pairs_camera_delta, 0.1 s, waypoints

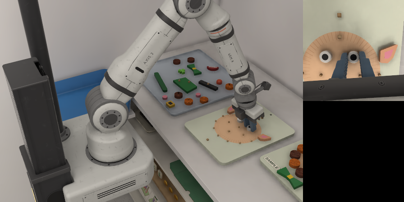R 357 90 1465, 26 69 68, 55 47 -69, 22. Base. Camera 1808, -3 -81 -58

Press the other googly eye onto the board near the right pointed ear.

position x=+0 y=+0 z=+0 rotation rx=-0.1 ry=-0.1 rz=+0.2 grip=+10 | base forward=+0 left=+0 turn_left=+0.0
